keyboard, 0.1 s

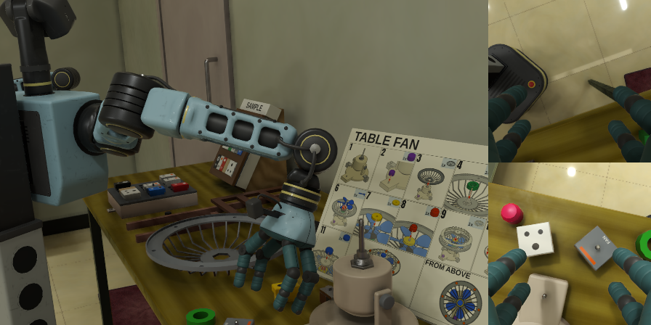R 12 388 790, -38 89 -26, -60 -2 80, 78, tips 19 -47 131, 19 47 131, -19 46 131, -19 -47 131. L -585 331 1681, -26 97 -2, -7 0 100, 77, tips 19 47 131, 19 -46 131, -19 -47 131, -19 47 131. Base. Camera 481, -1 23 97, 100 6 0

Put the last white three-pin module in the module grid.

R> a4 f5 s17 q2 L> x1
